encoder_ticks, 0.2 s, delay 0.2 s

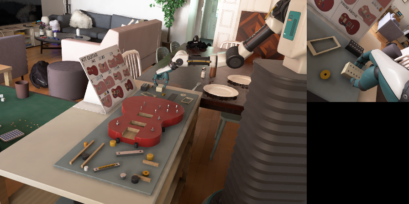R joints 22 26 59 20 -47 7, 529 -491 41, 0 0 -100, 95 -32 0, 35, tips 15 22 124, 24 71 125, 6 71 125, -10 40 66, -22 39 59. Torso joints 444. Base. Camera 680 1080 604, -7 -92 -40, -100 4 9
2302,2346,2716,2274,1513,2128,35,15,22,124,24,71,125,6,71,125,-10,40,66,-22,39,59,444,0,0,2048

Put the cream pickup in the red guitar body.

2297,2351,2737,2274,1499,2135,18,16,39,120,23,62,123,6,63,122,-10,40,61,-20,40,55,444,0,0,2048
